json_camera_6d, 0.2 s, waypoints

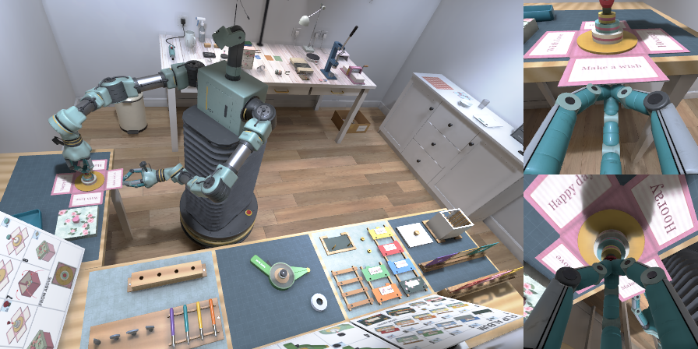R -727 -20 1086, -19 67 72, 74 -38 56, 0, tips 0 -5 146, 5 3 146, -4 4 146. L -621 31 1190, -98 16 -11, -18 -97 16, 0, tips 0 8 146, 6 -4 147, -7 -3 146. Base. Camera 987, 19 -66 -72
{"right": {"position": [-0.727, -0.020, 1.086], "rotation": [-0.649, -0.635, 0.418, 0.736, -0.384, 0.558], "gripper": 0.000, "thumb": [0.000, -0.005, 0.146], "index": [0.005, 0.003, 0.146], "middle": [-0.004, 0.004, 0.146]}, "left": {"position": [-0.621, 0.031, 1.190], "rotation": [0.078, -0.181, -0.980, -0.178, -0.970, 0.165], "gripper": 0.000, "thumb": [0.000, 0.008, 0.146], "index": [0.006, -0.004, 0.147], "middle": [-0.007, -0.003, 0.146]}, "base": [0.000, 0.000, 0.000]}

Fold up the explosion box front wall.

{"right": {"position": [-0.728, -0.018, 1.089], "rotation": [-0.649, -0.637, 0.417, 0.736, -0.386, 0.556], "gripper": 0.051, "thumb": [0.000, 0.027, 0.122], "index": [-0.031, -0.018, 0.108], "middle": [0.033, -0.019, 0.107]}, "left": {"position": [-0.633, 0.010, 1.162], "rotation": [0.024, -0.168, -0.986, -0.209, -0.965, 0.159], "gripper": 0.000, "thumb": [0.000, 0.004, 0.145], "index": [0.001, -0.001, 0.144], "middle": [-0.003, -0.001, 0.144]}, "base": [0.000, 0.000, 0.000]}
